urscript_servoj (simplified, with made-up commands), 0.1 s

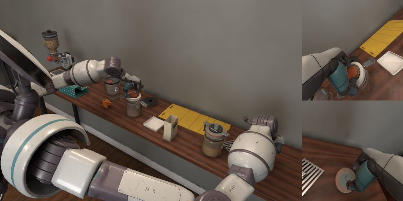R joints 79 68 -32 74 50 -70 36, 790 -757 69, -1 0 -100, 80 -61 -1, 30, tips 22 24 153, 22 93 154, 9 54 93. L joints 103 34 -62 108 49 -86 48, 783 32 138, 0 0 -100, -97 25 0, 27, tips 24 -26 133, 25 -91 135, 9 -56 78. Torso joints 339. Base. Camera -145 -691 834, 72 46 -53, 55 -84 2
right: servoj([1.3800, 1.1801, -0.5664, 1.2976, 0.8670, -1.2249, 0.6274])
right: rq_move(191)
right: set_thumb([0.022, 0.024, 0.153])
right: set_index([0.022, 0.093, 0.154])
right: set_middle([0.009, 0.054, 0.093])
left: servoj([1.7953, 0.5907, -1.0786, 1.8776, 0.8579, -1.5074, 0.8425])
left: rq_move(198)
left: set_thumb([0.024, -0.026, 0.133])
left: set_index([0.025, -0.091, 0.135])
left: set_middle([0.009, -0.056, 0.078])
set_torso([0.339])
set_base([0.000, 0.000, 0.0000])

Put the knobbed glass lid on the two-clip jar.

right: servoj([1.3519, 1.1777, -0.5659, 1.2953, 0.8627, -1.1973, 0.6372])
right: rq_move(202)
right: set_thumb([0.021, 0.027, 0.153])
right: set_index([0.022, 0.089, 0.154])
left: rq_move(231)
left: set_thumb([0.024, -0.030, 0.132])
left: set_index([0.026, -0.084, 0.133])
